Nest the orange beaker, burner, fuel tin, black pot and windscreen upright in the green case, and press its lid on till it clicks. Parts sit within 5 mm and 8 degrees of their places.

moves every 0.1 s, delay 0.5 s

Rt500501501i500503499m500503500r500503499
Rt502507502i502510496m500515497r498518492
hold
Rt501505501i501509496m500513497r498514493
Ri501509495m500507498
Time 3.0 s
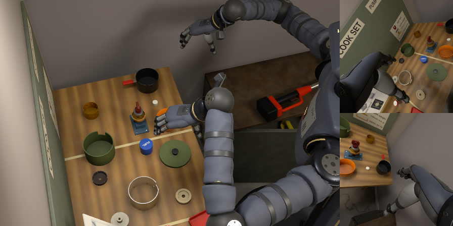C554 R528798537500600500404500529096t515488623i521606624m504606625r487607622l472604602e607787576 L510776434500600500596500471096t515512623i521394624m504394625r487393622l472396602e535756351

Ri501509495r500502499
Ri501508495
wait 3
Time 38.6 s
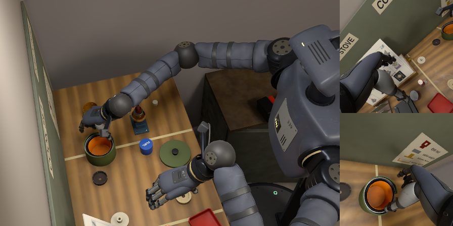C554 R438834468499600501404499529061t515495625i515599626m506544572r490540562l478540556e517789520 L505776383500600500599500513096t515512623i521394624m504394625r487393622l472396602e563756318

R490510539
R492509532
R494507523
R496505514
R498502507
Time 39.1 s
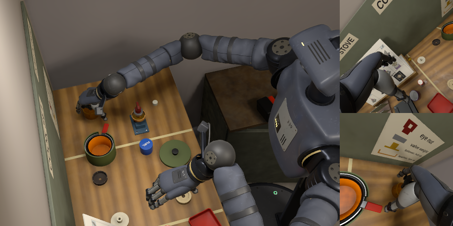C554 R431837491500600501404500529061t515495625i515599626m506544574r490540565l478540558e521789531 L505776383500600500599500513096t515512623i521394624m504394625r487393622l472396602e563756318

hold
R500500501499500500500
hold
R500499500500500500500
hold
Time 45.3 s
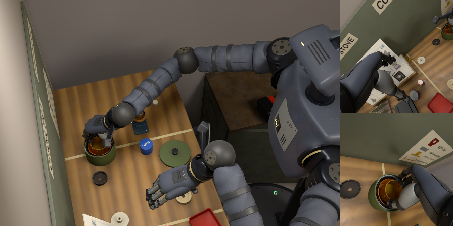C554 R440839463499600501404499529037t515510624i515578625m506545563r490542556l478542551e517792517 L505776383500600500599500513096t515512623i521394624m504394625r487393622l472396602e563756318

Rt500498500i500502500
Rt500497500i500503500
Rt500497500i500504500
Rt500496500i500508500m500499503r500499502l500499501
Rt500499500m500499506r500497503l501498505
Ri500504500r500498506l500499503
R501498500m500500506r500499504l501499506
R501494500m500500505r500500503l501499504
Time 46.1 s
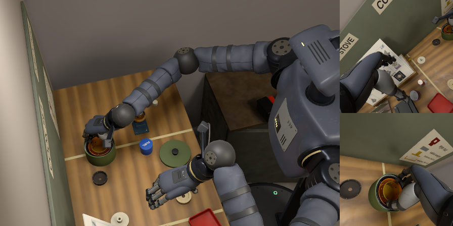C554 R440840462499600501404499529040t515508624i515580625m506545563r490542556l478542551e517792517 L505776383500600500599500513096t515512623i521394624m504394625r487393622l472396602e563756318

R501490500m500499505r500500502
R502487500r500500502l500500502e498491503
R509486501r500500502l500500502
R518488502r500500502
R529493503r500500502
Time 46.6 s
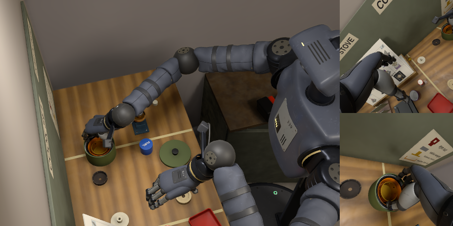C554 R440839462499600501404499529046t515505624i515587625m506544570r490540561l478540556e517792517 L505776383500600500599500513096t515512623i521394624m504394625r487393622l472396602e563756318

R538497504
R545501505499500499500
R548505505e512506524
R547510504e512507521
R545513504e512509518
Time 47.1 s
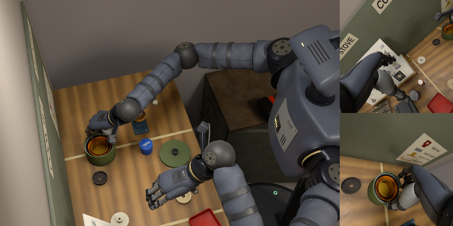C554 R445833463499600501404499529045t515506624i515587625m506543574r490540565l479539560e517789520 L505776383500600500599500513096t515512623i521394624m504394625r487393622l472396602e563756318

R539515503e511510514
R530514503499500499500
R521511502
R513508501
R506505500
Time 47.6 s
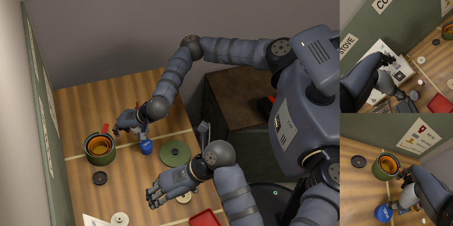C554 R469835465499600500404499529045t515506624i515587625m506543574r490540566l479539560e523793532 L505776383500600500599500513096t515512623i521394624m504394625r487393622l472396602e563756318

R503503500
hold
hold
hold
R499503500
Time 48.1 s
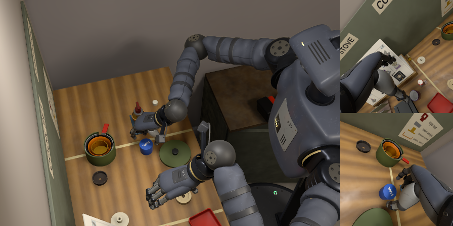C554 R481841467500600499404500529045t515506624i515587625m506543574r490540566l479539560e527797538 L505776383500600500599500513096t515512623i521394624m504394625r487393622l472396602e563756318

R499507500501500500500
R500511500
R500511501
R500510501
R500507500
R500504500
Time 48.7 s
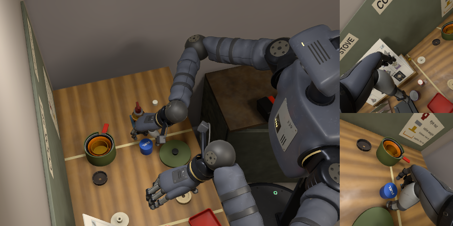C554 R482842467500600499404500529045t515506624i515587625m506543574r490540566l479539560e527797538 L505776383500600500599500513096t515512623i521394624m504394625r487393622l472396602e563756318

hold
R500500500
hold
Rt500504500i500496500
Rt500512500i500488500
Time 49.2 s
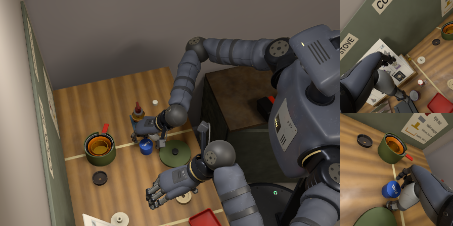C554 R482847467500600500404500529045t515506624i515587625m506543574r490540566l479539560e528800537 L505776383500600500599500513096t515512623i521394624m504394625r487393622l472396602e563756318

hold
Rt500511500i500488500
Rt500509500i500495500
Rt500499500
Rt501505499i501492498m500500498r500501499l500500498
Rt502510498i502486497m500500497r500500497
R500499500t501513498m500500497l501500497
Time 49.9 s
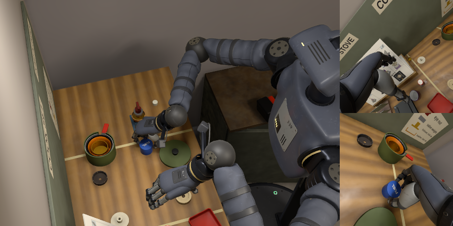C554 R482847467500600500404500529030t515516624i515577626m506543574r490540566l479539560e528800537 L505776383500600500599500513096t515512623i521394624m504394625r487393622l472396602e563756318

R500495500t501516498i501486498m500500497r500500497
R499489500m500500497r500500497l501501497
R497481500m500500497r500500497
R493474499500499500500i502485497m500500497r500500497l500500498e493485500
R481469498500497500500m500500497r500500497l500500498
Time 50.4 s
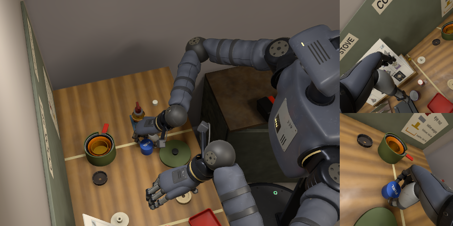C554 R482847467500600500404500529028t515516624i515574625m506543572r490540564l479539558e528800537 L505776383500600500599500513096t515512623i521394624m504394625r487393622l472396602e563756318

R467468497500496500500
R457471496500496500500t501515497m500500497r500501498l500501498
R451476495500496500500
R448484495500495500500
R448492494499495500500m500501499r499501499l500501499e488489479
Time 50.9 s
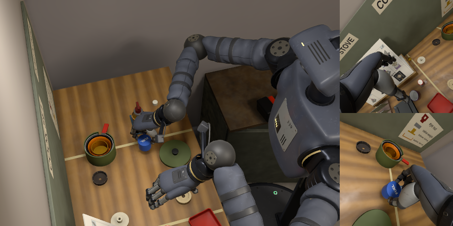C554 R479838466500600500404500528027t515517625i515574626m506543567r491540560l479540554e527796537 L505776383500600500599500513096t515512623i521394624m504394625r487393622l472396602e563756318

R455500495499496501500
R465506497500498501500
R478509498500499501500m500501499r500502499l500500499
R487507499500499501500
R495505500
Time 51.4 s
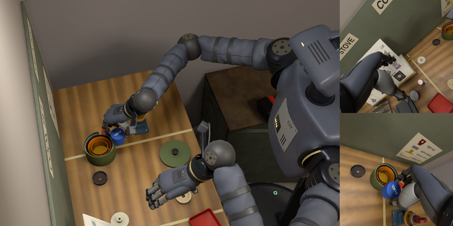C554 R457826464501600501402500521027t515517624i515574625m506543564r491541557l479541552e520788530 L505776383500600500599500513096t515512623i521394624m504394625r487393622l472396602e563756318

R499502500
hold
hold
R500501499500500501500
R499503499
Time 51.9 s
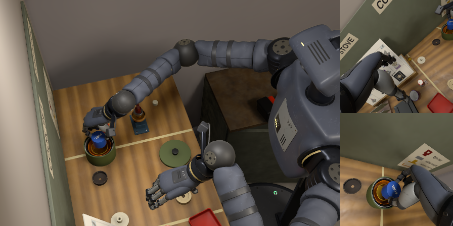C554 R441828462500600500401500516028t515517624i515574625m506545562r490543556l478542551e517787521 L505776383500600500599500513096t515512623i521394624m504394625r487393622l472396602e563756318

R499504499500500501500
R500505500
R500507500
R500510501
R500512501
R500513501
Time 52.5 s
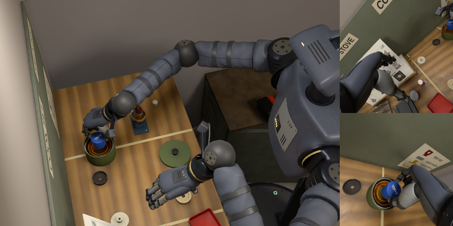C554 R440830462499600500401499516028t515517624i515574625m506545562r490543556l478542551e517788521 L505776383500600500599500513096t515512623i521394624m504394625r487393622l472396602e563756318

R501513502
R501512504
R500509504
R500506502
R500503500
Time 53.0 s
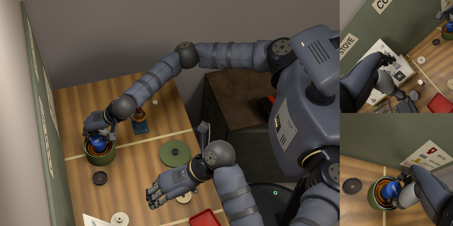C554 R440834462499600500401499516028t515517624i515574625m506545562r490543556l478542551e517790521 L505776383500600500599500513096t515512623i521394624m504394625r487393622l472396602e563756318

hold
R499499498
R498499497
R498499498
hold
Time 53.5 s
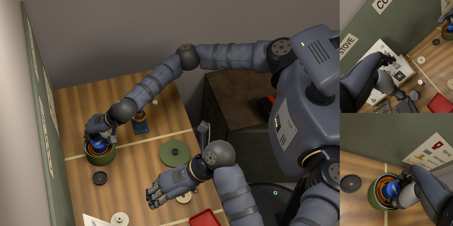C554 R440840463499600500401499516028t515517624i515574625m506545562r490543556l478542551e518793521 L505776383500600500599500513096t515512623i521394624m504394625r487393622l472396602e563756318

hold
hold
R500500500t501508499i501493499
Rt501500500i500499500
Rt500498500i500502500
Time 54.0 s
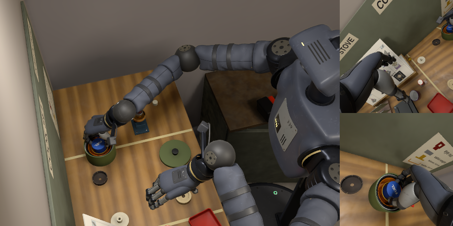C554 R440840463499600500401499516028t515517624i515574625m506545562r490543556l478542551e518793520 L505776383500600500599500513096t515512623i521394624m504394625r487393622l472396602e563756318

Rt500497500i500503500
Rt500497500i500504500
Rt500498500i500505500m500499505r500498504l500499504
Ri500503500m500498507l500499503
Rm500499508r500498507l501498506
R500497500m500500506r500500504l500500503
R500492500m500500505r500500504l500500503e498493501
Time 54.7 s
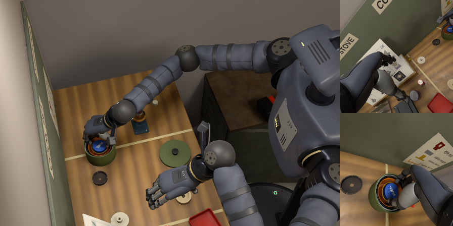C554 R439840463499600500401499516031t515515624i515576626m506545562r490543556l478542551e518793520 L505776383500600500599500513096t515512623i521394624m504394625r487393622l472396602e563756318

R500488500t500501500l500500502
R501485500r500500502
R501488500r500500502
R500493500l501500501
Rr500499501
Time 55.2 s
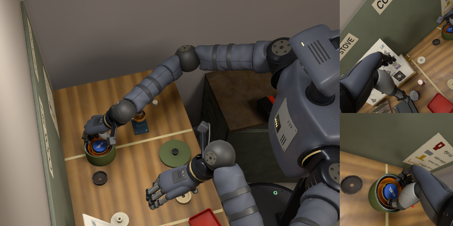C554 R439840462499600500401499516034t515513624i515580626m506543571r490541562l478540556e518792520 L505776383500600500599500513096t515512623i521394624m504394625r487393622l472396602e563756318

hold
Rl500499501
R501499500t500505500i500495500
R504496500
R511494500i500495500
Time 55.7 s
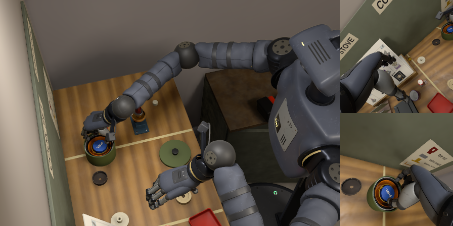C554 R439834462499600500401499516033t515513624i515580626m506543574r490541565l478540558e517789521 L505776383500600500599500513096t515512623i521394624m504394625r487393622l472396602e563756318

R520495500500499500500t500503500i500497500
R531499500500498500500t500507499i500492499m500500498r500500498l500501498
R540503500500498500500t500501500i500497500m500500501r499500500l501500500
R547506499500498499500i500501500m500500501r500500501e511505522
R551509499501497499500r500500501l500500501e511504521
R552511500501497499500
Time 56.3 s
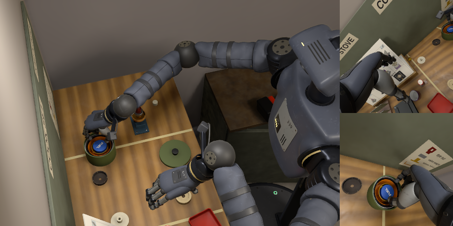C554 R441833462499600500401499516027t515517624i515576626m506543574r490540566l478539560e517789522 L505776383500600500599500513096t515512623i521394624m504394625r487393622l472396602e563756318

R552513499500497499500
R552513499500496499500
R552513499500496499500
R550513500500497499500e510507510
R548513499500498498500
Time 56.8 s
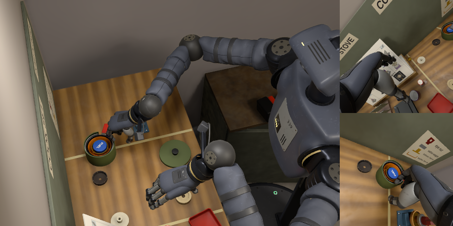C554 R463834462498600500401498512023t515520624i515573626m506543574r490540566l479539560e523792533 L505776383500600500599500513096t515512623i521394624m504394625r487393622l472396602e563756318

R543511499500498499500
R535509499500498499500
R525507500
R516504500
R509502500
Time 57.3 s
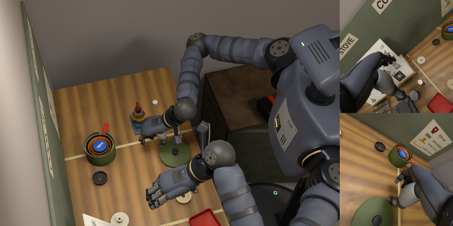C554 R490841462499600500400499506024t515519624i515574626m506543574r490540566l478539560e529797541 L505776383500600500599500513096t515512623i521394624m504394625r487393622l472396602e563756318

R504501500
hold
hold
R500500500500499500500
hold
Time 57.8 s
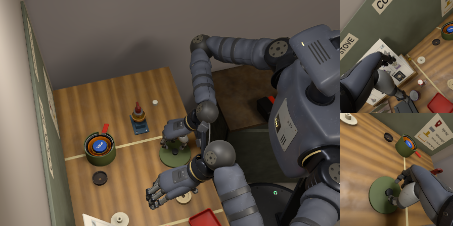C554 R507845462500600500400500504024t515519624i515574626m506543574r490540566l478539560e533802542 L505776383500600500599500513096t515512623i521394624m504394625r487393622l472396602e563756318

hold
R499504500
R499508501
R500511501
R500512500
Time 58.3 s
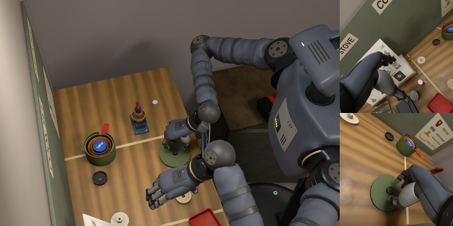C554 R508846462500600500400500503024t515519624i515574626m506543574r490540566l478539560e533802542 L505776383500600500599500513096t515512623i521394624m504394625r487393622l472396602e563756318

R500511500
R500508500
R500504500
hold
hold
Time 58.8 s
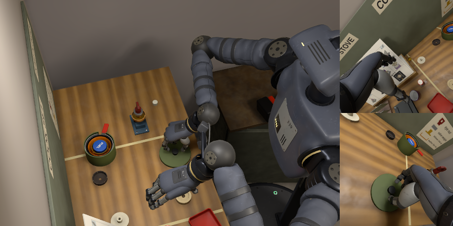C554 R508849462500600500400500503024t515519624i515574626m506543574r490540566l478539560e534803543 L505776383500600500599500513096t515512623i521394624m504394625r487393622l472396602e563756318

R501500500t500505500i500496500
Ri500495500
Rt500505500i500495500
R500500500t500504500i500495500
Rt499504500i499495500
Rt500504500i500495500
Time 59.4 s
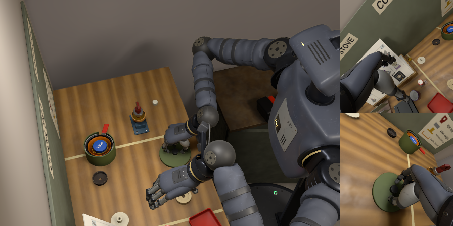C554 R508852462500600500400500503024t515520624i515574626m506543574r490540566l478539560e535805543 L505776383500600500599500513096t515512623i521394624m504394625r487393622l472396602e563756318

Rt500504500i500494500
Rt500504500i501494500
Rt500501500i500497499
Rt500507498i501491497m500500499r500500499l501500499
Rt501514496i502486495m500500497r500500497l501500497
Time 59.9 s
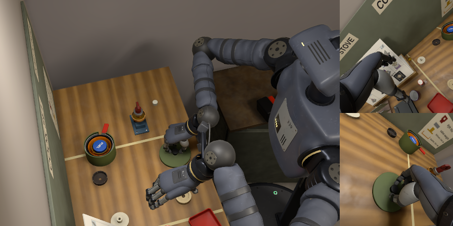C554 R508852462500600500400500503014t515526624i515567626m506543574r490540566l478539560e535805543 L505776383500600500599500513096t515512623i521394624m504394625r487393622l472396602e563756318

Rt502518494i503483494
R500499500m500500497r500500497l501500497e498497500
R500496500m500500497r500500497l501500498e497495500
R500491500i502483494m500500497l501500498
R499486500m500500497r500500497l500500498
R496483500
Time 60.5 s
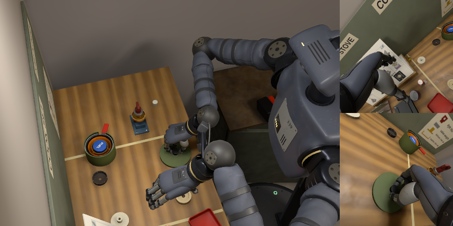C554 R508852462500600500400500503010t515528625i515563625m506543574r490540566l479539559e535805543 L505776383500600500599500513096t515512623i521394624m504394625r487393622l472396602e563756318

R488482500m500500497r500501497l500500498
R478481500
R467481500m500500497r500501498l500501498
R459480500
R453481501m500501498r499501499e490484497
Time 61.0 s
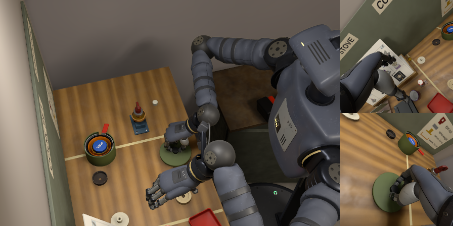C554 R508849462500600500400500503009t515529624i515563625m506544569r490540561l479539555e534803543 L505776383500600500599500513096t515512623i521394624m504394625r487393622l472396602e563756318

R450483501e489484494
R449485501m500501498r500501499l500501499e489487491
R449487500e489490488
R448490500e488492484
R448493500r499501499e488493483
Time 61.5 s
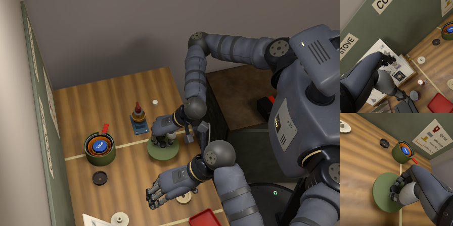C554 R497840462500600500400500503009t515529624i515563625m507544565r490541558l479540552e530797542 L505776383500600500599500513096t515512623i521394624m504394625r487393622l472396602e563756318

R449498501e489496481
R452501501e490497480
R461505501e491498481
R469506500e493499484
R480506500
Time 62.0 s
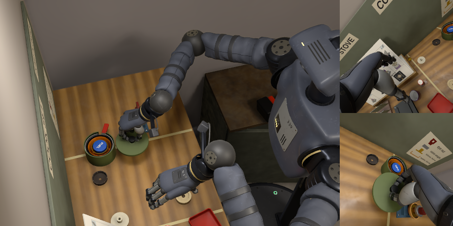C554 R470832462501600500400501503010t515529624i515563625m507545562r490542556l478541551e524790536 L505776383500600500599500513096t515512623i521394624m504394625r487393622l472396602e563756318

R489505500
R495503501
hold
hold
hold
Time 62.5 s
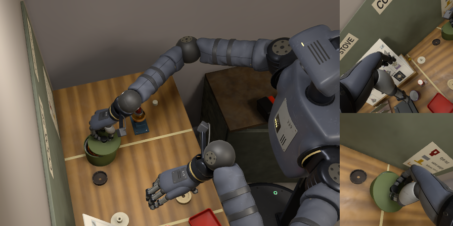C554 R445832463501600500400501503010t515529624i515563625m507545562r490542556l478541551e518789526 L505776383500600500599500513096t515512623i521394624m504394625r487393622l472396602e563756318

R500501500498501501500
R499503500
R499504500498500501500
R500504500
R500504500
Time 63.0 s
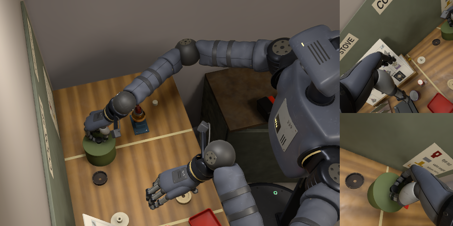C554 R441834463500600500400500503010t515529624i515563625m507545562r490542556l478541551e518789524 L505776383500600500599500513096t515512623i521394624m504394625r487393622l472396602e563756318

R500504500
R500503500
R500503500
R500504500
R501505500
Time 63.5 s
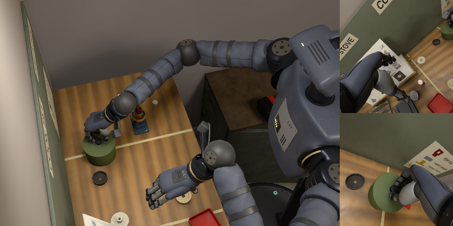C554 R440836462499600498400499504010t515529624i515563625m507545562r489542556l478541551e519790525 L505776383500600500599500513096t515512623i521394624m504394625r487393622l472396602e563756318

R501510500
R500514500
R501518500
R500521500
R500524500
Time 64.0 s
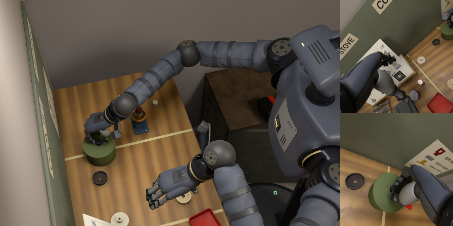C554 R440837462498600497400498504010t515529624i515563625m507545562r489542556l478541551e519791525 L505776383500600500599500513096t515512623i521394624m504394625r487393622l472396602e563756318

R500526500
hold
hold
R500528500
R500529500
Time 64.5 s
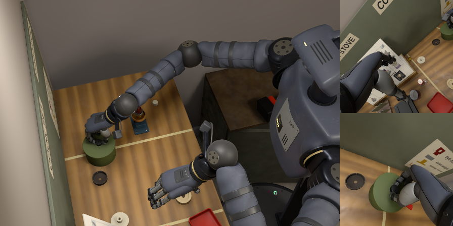C554 R440838462497600496400497504010t515529623i515563625m507545562r489542556l478541551e519792524 L506775383500600500599500513096t515512623i521394624m504394625r487393622l472396602e563756318

R500530500
R500531500
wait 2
R500526500
R500520500
R500514500
R500507500
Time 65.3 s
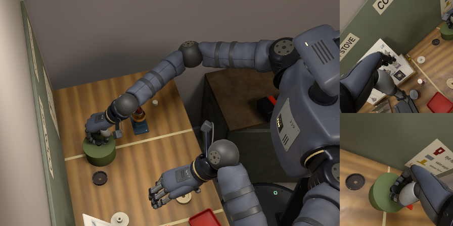C554 R440838462497600496400497504010t515529623i515563625m507545562r489542556l478541551e519792524 L507775383499600500599501513096t515512623i521394624m504394625r487393622l472396602e563757318

R500502499
R500498499e499495500
R500495499e499495500
R500494500e499495501
R501494500
hold
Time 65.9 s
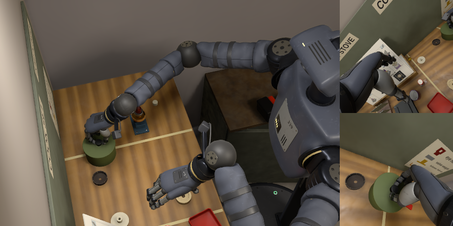C554 R440838462498600497400499504010t515529623i515563625m507545562r490542556l478541551e519792524 L505776383500600500599500513096t515512623i521394624m504394625r487393622l472396602e563757318

hold
R500501500t501512497i502486496r500501500
Ri502491497m500500501
Rt500502499i500497499m500500502r500499502l500499501
Rt499491501i499510501m500499504r500498506l501498506
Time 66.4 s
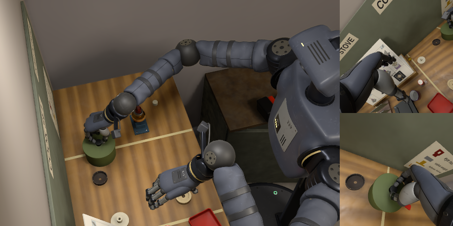C554 R440836462499600497400499503008t515531623i515562625m507545562r490542556l478541551e518790525 L505776383500600500599500513096t515512623i521394624m504394625r487393622l472396602e563756318

Rt499484502i499518502m500498508r500499506l501498507
Rt499482502i499520502m500499509r500499504l501499504
Rt500485501i500512500r500500502l500500502
Rt500495500i500503500m499501504r500500502l500500502
Rr500500502
Rt500502500r500500502
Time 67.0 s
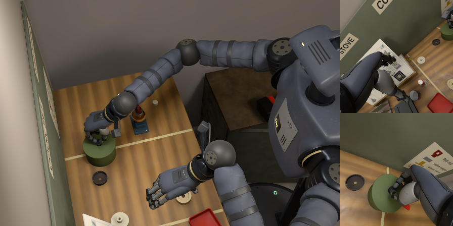C554 R440835462498600497400498504004t516533622i516560624m507544565r490541560l478540554e518790525 L505776383500600500599500513096t515512623i521394624m504394625r487393622l472396602e563756318

R500496500l501500501
R500491500r500499501
R501484500r500499501
R505479501
R512472502
R519468503
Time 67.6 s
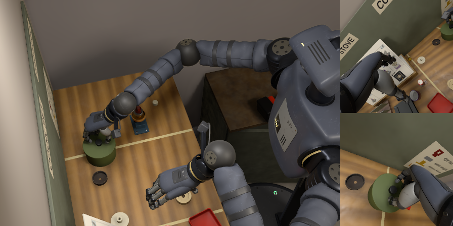C554 R440836462499600497400499504027t515518624i515576626m506544574r490541564l478539559e518790525 L505776383500600500599500513096t515512623i521394624m504394625r487393622l472396602e563756318

R525466503
R528467503
R526473503e504487514
R521481503
R514491502
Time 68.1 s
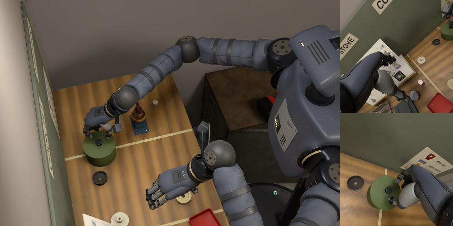C554 R442827462498600497400499504026t515519624i515575626m506544574r490540566l479539560e518787527 L505776383500600500599500513096t515512623i521394624m504394625r487393622l472396602e563756318

R508498500
R503501500
hold
hold
hold
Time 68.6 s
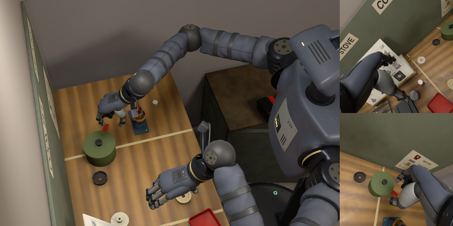C554 R455811464498600497400498504026t515519624i515575626m506544574r490540566l479539560e520781534 L505776383500600500599500513096t515512623i521394624m504394625r487393622l472396602e563756318

hold
hold
hold
hold
hold
